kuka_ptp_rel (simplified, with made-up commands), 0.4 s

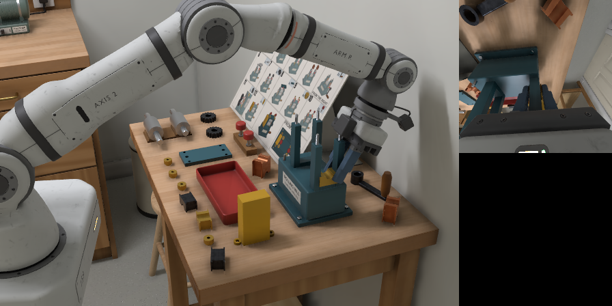R joints -15 58 58 0 92 0, 645 152 958, -45 -12 -88, 26 -96 0, 26. Torso joints 528. Base. Camera 396 -794 1551, 4 87 -49, 100 -6 -3

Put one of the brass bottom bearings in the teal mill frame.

PTP_REL {A1 0.05, A2 -0.07, A3 0.18, A4 0.03, A5 -0.08, A6 -0.05}
GRIP(40.8)
